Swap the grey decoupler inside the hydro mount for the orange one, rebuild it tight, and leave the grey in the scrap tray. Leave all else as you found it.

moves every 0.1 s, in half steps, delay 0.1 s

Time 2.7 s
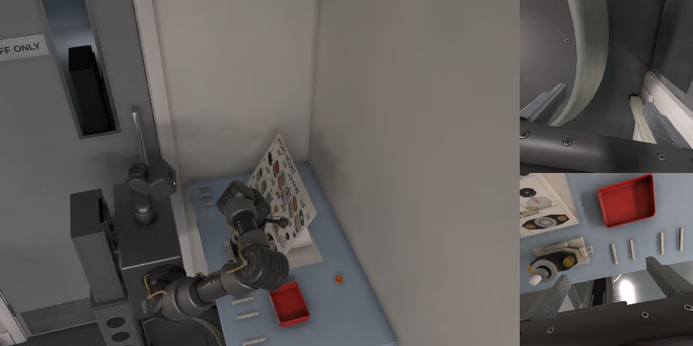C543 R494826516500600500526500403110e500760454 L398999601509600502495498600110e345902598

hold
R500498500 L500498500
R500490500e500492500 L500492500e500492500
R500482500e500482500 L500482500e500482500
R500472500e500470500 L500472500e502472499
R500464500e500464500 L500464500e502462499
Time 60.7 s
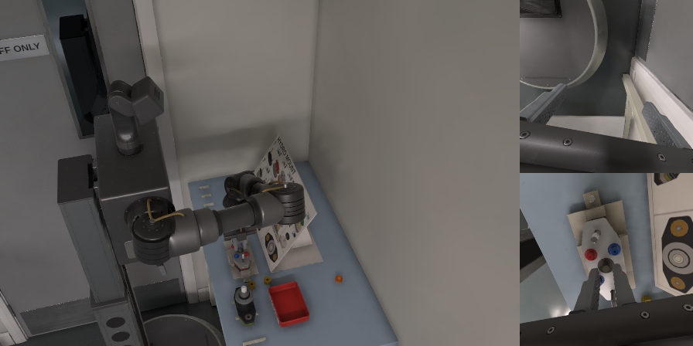C543 R480864553500600500597500526020e517767514 L398948601509600502495498600110e345832598

hold
R501508502
R500514504
R499518503
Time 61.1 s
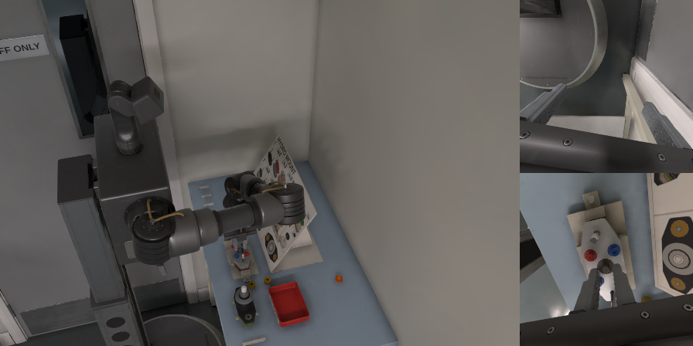C543 R480865553500600500597500526020e517767514 L398948601509600502495498600110e345832598

R500516500
hold
hold
R500500500
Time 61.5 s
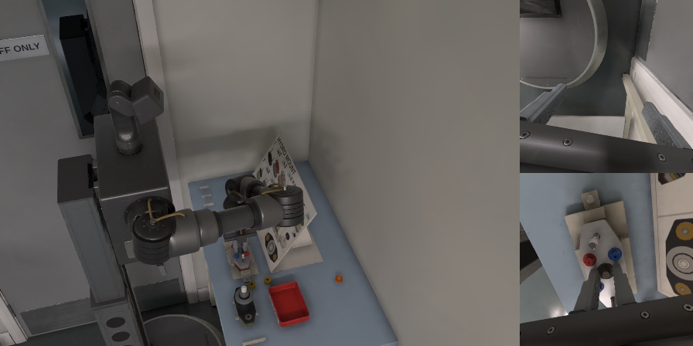C543 R480867553500600500597500526020e516770514 L398948601509600502495498600110e345832598

R500500500500500500480
hold
R500500500
hold
hold
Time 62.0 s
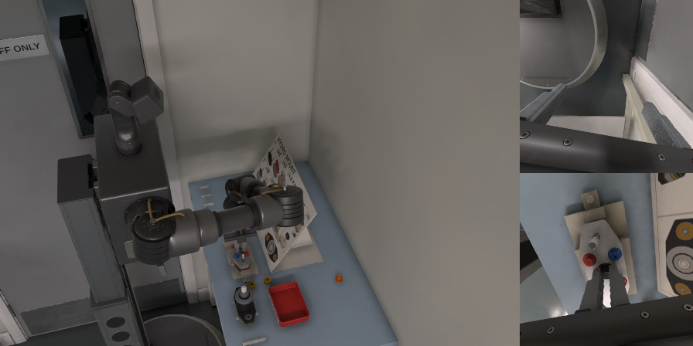C543 R480867553500600500597500526010e516770514 L398948601509600502495498600110e345832598

hold
R500490500
R500470500
R506446491
R518426476
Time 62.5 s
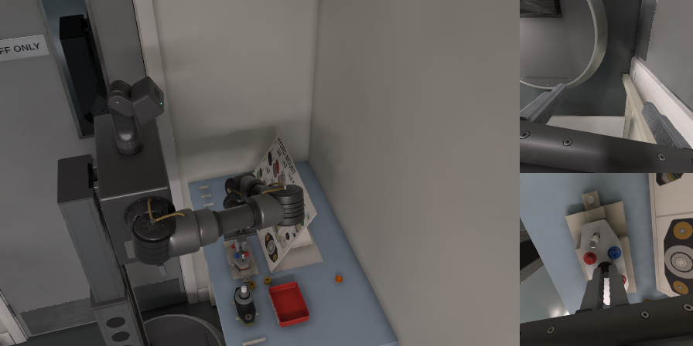C543 R480865553500600500597500526009e517768514 L398948601509600502495498600110e345832598

R537430454
R557456430e535452415
R568482413e536472393
R573500407e530486385
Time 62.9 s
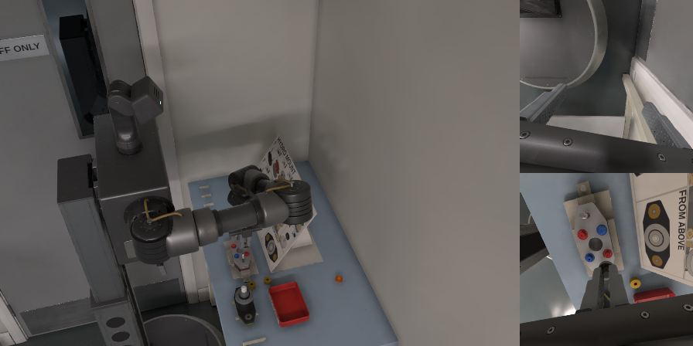C543 R487852545501600500597499526009e522757504 L398948601509600502495498600110e345832598

R572512408
R569520412
R568528413
R568536413
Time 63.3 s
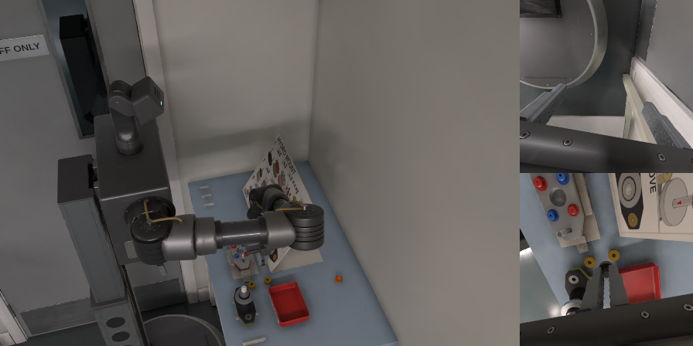C543 R501854527500600500597500526009e527756480 L398948601509600502495498600110e345832598

R569542415e496516398
R569542415e490514411
R553532435
R527516464
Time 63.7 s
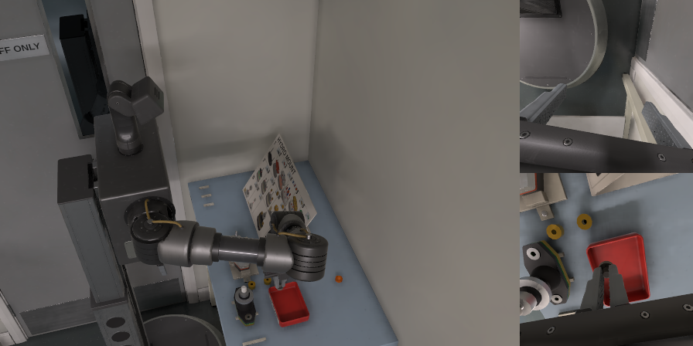C543 R515862510500600500597500526009e527759460 L398948601509600502495498600110e345832598

hold
hold
R499500503
R500504500
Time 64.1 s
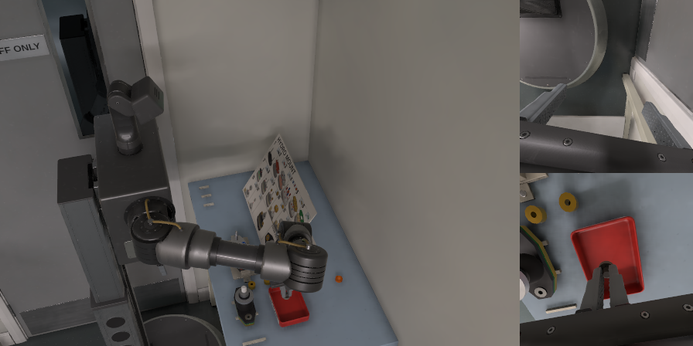C543 R518864505500600500597500526009e526760455 L398948601509600502495498600110e345832598

R500522500
R500540500
R500546500
R500540500
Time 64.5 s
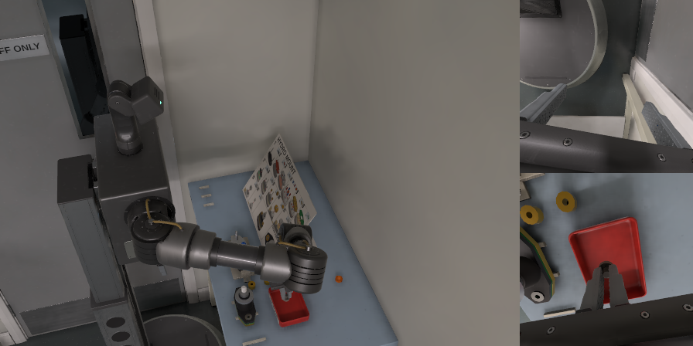C543 R519868505500600500597500526009e526764456 L398948601509600502495498600110e345832598

R500530500
R500522500
R500512500
R498506501500500500515
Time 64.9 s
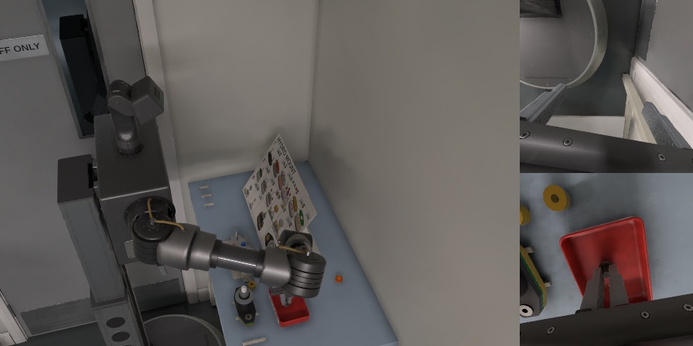C543 R519875505500600500597500526009e525769456 L398948601509600502495498600110e345832598

hold
hold
hold
hold
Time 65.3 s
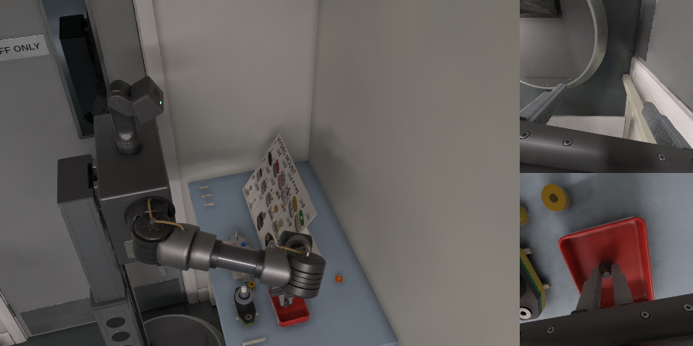C543 R518875505500600500597500526023e525769457 L398948601509600502495498600110e345832598

hold
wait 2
R518464510
R539436520
R569446536e511450531
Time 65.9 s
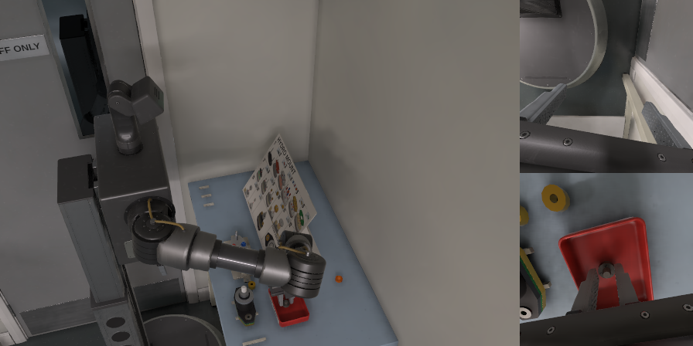C543 R519874506500600500597500526024e525768457 L398948601509600502495498600110e345832598

R588480548500500500503
R602496555
R604498554
R604498554500500500500
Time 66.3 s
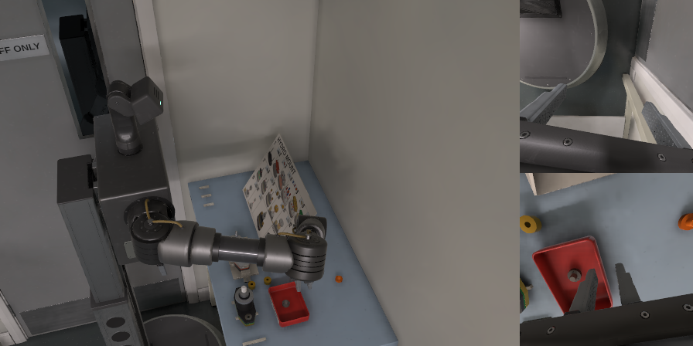C543 R536867514500600500597500526027e527762465 L398948601509600502495498600110e345832598

R602498555
R602498555
R595500551
R565500534
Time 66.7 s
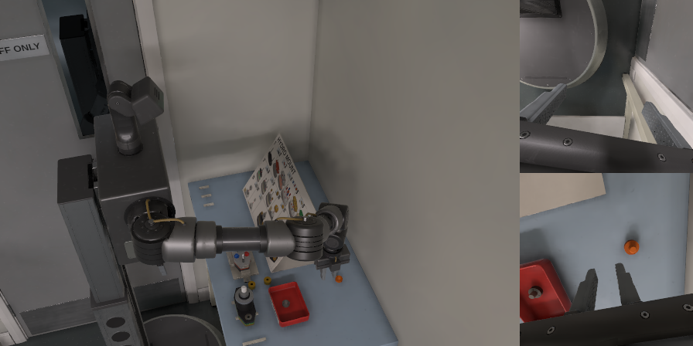C543 R557866525499600500597501526027e526764483 L398948601509600502495498600110e345832598

R528500513
hold
R500500496
hold
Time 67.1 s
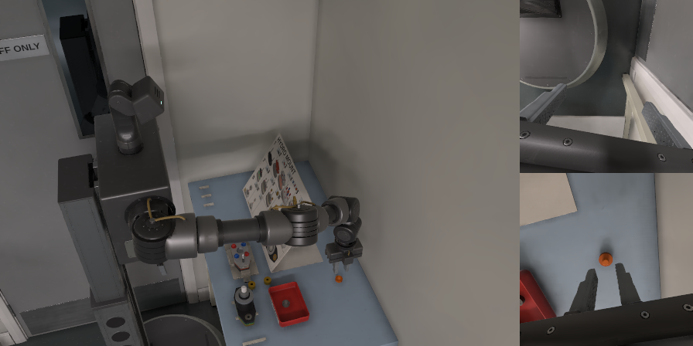C543 R565866530500600500597500526027e524767493 L398948601509600502495498600110e345832598

R500512500500500500495
R498536501
R497550499
R499548498
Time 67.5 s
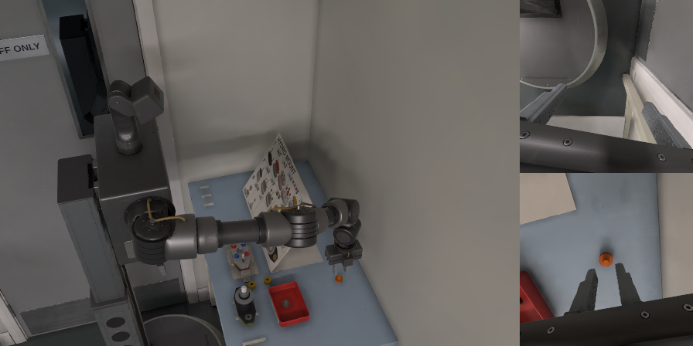C543 R565869530500600500597500526026e524769494 L398948601509600502495498600110e345832598

R499534498
R500518500
hold
hold
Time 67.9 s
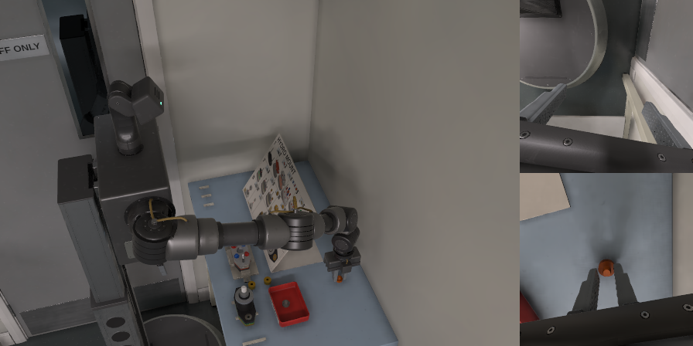C543 R565876529500600500597500526022e522775497 L398948601509600502495498600110e345832598

R500500500500500500478
R500500500
hold
hold
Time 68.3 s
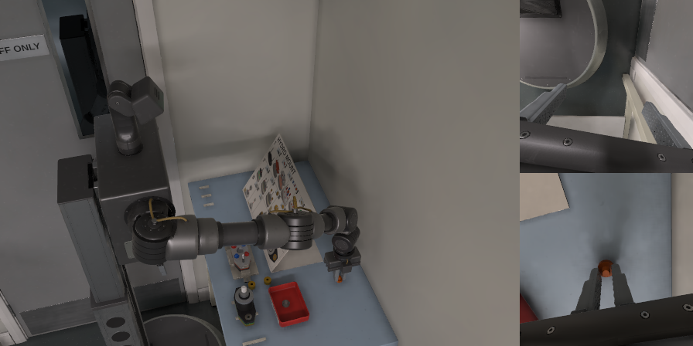C543 R565876530500600500597500526011e522775497 L398948601509600502495498600110e345832598

hold
hold
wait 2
R483464499e517458467
R463432498e527428439
